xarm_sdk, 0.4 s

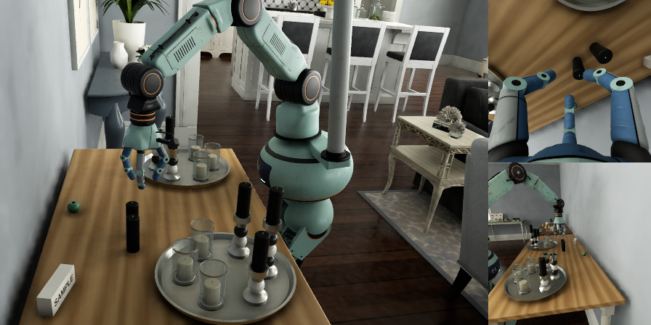R 477 315 166, -1 -2 -100, 93 37 -1, 49, tips 0 -33 146, 28 16 146, -28 16 147. Base. Camera 488 1328 650, -24 -89 -39, -97 22 9
arm.set_servo_cartesian([476.5, 314.7, 165.5, -179.2, 0.7, 111.7])
arm.set_gripper_position(296)
arm.move_thumb(0.0, -32.7, 146.5)
arm.move_index(28.4, 16.2, 146.4)
arm.move_middle(-28.4, 16.2, 146.6)
base.move(0.0, 0.0, 0.0)

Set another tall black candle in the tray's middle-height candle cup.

arm.set_servo_cartesian([501.6, 380.1, 137.5, -179.8, 0.3, 111.2])
arm.move_thumb(0.0, -32.4, 146.4)
arm.move_index(28.1, 16.3, 146.3)
arm.move_middle(-27.9, 15.9, 146.6)
base.move(0.1, -0.1, 0.0)
